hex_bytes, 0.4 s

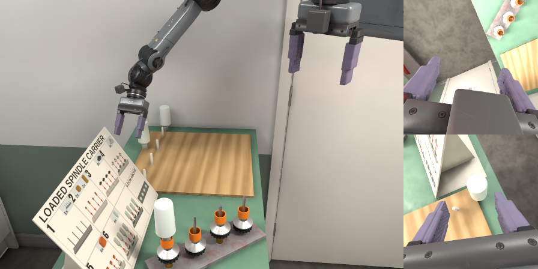R -267 548 1035, -20 79 -58, -94 0 33, 71. L 220 200 619, 0 100 0, -73 0 69, 94. Base. Camera 738, -1 47 88, 100 1 0

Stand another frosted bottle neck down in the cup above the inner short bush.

7EA87A8298008008003D5800800800800800800000800800800
